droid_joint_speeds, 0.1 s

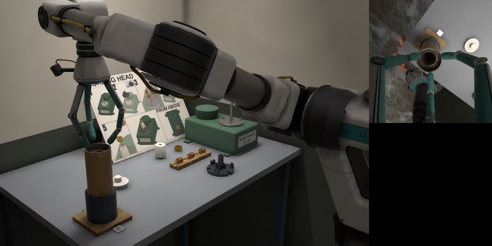R joints 123 -7 84 98 -114 -96 73, 369 -537 222, 0 1 -100, -97 -23 -1, 51, tips 0 -32 200, 28 16 199, -27 16 199. Torso joints 225. Base. Camera 858 266 575, -66 -68 -32, -71 70 0

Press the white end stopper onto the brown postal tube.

[0.17, 0.16, -0.13, 0.20, -0.07, 0.38, -0.40, 0.71, 0.000, 0.000, 0.000, 0.000, 0.000, 0.000, 0.000, 0.000, 0.000, 0.000, 0.000, 0.000, 0.00]
